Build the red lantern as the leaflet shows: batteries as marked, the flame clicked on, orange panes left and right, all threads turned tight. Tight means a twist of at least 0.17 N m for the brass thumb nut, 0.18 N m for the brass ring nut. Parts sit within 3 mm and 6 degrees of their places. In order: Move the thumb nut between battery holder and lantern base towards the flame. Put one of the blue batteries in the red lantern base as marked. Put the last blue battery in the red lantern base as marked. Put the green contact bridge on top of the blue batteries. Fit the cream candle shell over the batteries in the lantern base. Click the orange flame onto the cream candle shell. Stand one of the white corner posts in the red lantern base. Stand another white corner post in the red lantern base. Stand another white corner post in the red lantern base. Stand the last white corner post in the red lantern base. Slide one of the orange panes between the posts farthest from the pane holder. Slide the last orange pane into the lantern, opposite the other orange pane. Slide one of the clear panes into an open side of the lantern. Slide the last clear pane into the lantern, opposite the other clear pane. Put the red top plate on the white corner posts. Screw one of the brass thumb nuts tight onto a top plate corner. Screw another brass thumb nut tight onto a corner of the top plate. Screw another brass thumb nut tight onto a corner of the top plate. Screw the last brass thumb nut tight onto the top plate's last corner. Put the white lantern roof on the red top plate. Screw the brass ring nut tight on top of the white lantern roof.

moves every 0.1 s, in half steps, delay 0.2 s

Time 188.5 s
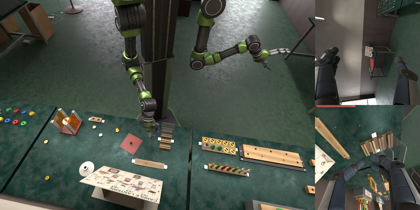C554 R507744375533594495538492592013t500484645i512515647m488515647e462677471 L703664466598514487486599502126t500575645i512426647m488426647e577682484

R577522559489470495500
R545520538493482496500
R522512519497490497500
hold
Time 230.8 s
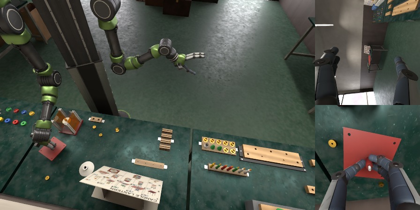C554 R325770359500600500597500476006t500489645i512511646m488513646e340682435 L569663451598514487486599502126t500575645i512426647m488426647e444682469

hold
hold
R499462502
R507422504500496500500
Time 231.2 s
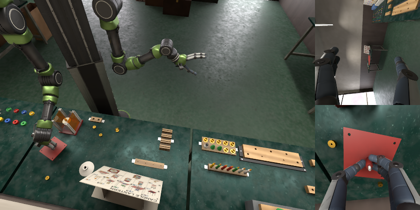C554 R326770359500600500597500476006t500489645i512511646m488513646e341682435 L571664451598514487486599502126t500575645i512426647m488426647e444682469

R522380510500488500500
R542362522500478500500
R566362538500462500500
R587374558500448500500
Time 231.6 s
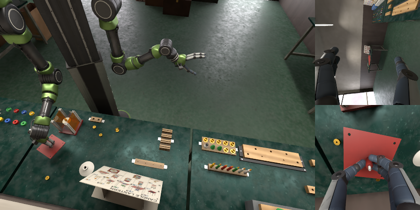C554 R327761359500600500597500477006t500489645i512511646m488513646e340682439 L570664451598514487486599502126t500575645i512426647m488426647e444682469

R596402586500436500500
R591428611501432498500
R556452639501442498500
R516468654501458498500
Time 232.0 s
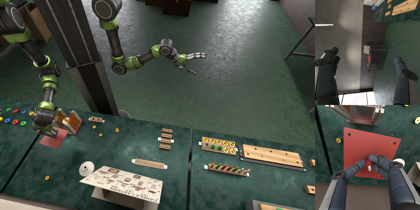C554 R341739369499600499600501506006t500489645i512511646m488513646e335679450 L570664451598514487486599502126t500575645i512426647m488426647e444682469

R473484652501488498500t500505498i500496499m500493497
R447496637501514498500
R443516604502530499500
R455530570502532499500
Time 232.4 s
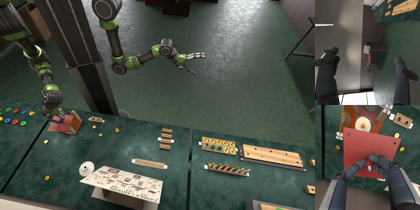C554 R344734391500600499597501526006t500489645i512511646m488512646e316671466 L570664451598514487486599502126t500575645i512426647m488426647e444682469

R474528538
R489518518500512500500
R496506505500506500500
hold
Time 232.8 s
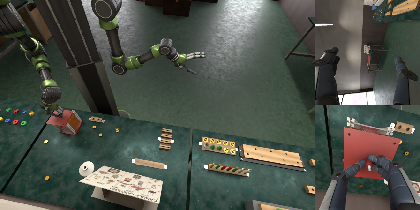C554 R337738403500600499599500511006t500489645i512511646m488512646e311663476 L570664452598514487486599502126t500575645i512426647m488426647e444682469

R498500501
hold
hold
hold
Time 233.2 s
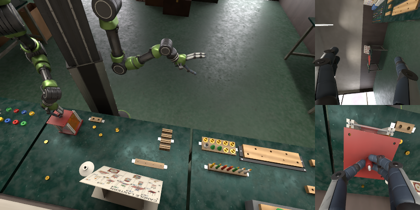C554 R337738403500600499600500509006t500489645i512511646m488512646e311663477 L570664451598514487486599502126t500575645i512426647m488426647e444682469

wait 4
R499500504
R498500508502498499500
R499502512
R498502514
R498502514501500498500
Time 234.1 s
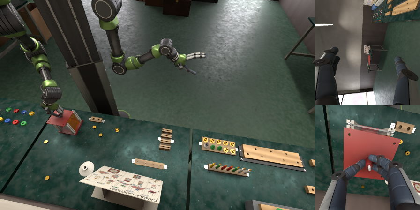C554 R337738403500600500600500509006t500489645i512511646m488512646e311663477 L570664451598514487486599502126t500575645i512426647m488426647e444682469

R496500513501500496500
R496500513
R496500515503498497500
R498502516
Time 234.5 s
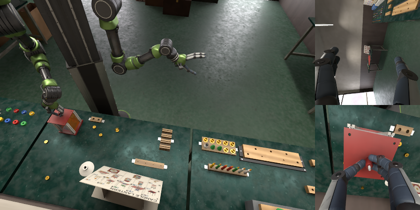C554 R337739405501600500599499510006t500489645i512511646m488512646e310662478 L570664451598514487486599502126t500575645i512426647m488426647e444682469

R498502514
R499506510
R498508506
R499512504
